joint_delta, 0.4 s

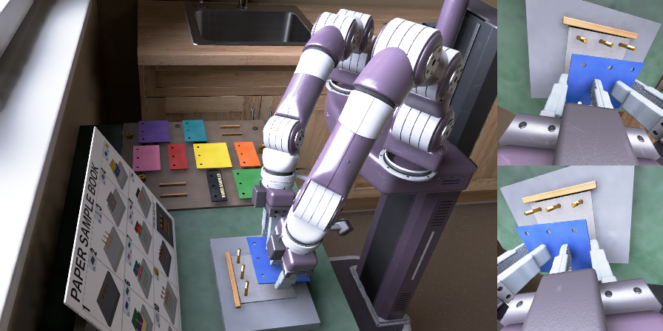R joints -53 53 12 58 10 42 47, 396 300 886, 6 28 -96, 0 -96 -28, 32. L joints 38 27 24 93 21 43 -54, 397 388 886, 8 -24 -97, -1 -97 24, 38. Torso joints 668. Base. Camera 623 941 1555, -20 -79 -59, -98 19 8

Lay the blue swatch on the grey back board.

R488476513526504479508498 L512479510526505497484498 B500500500
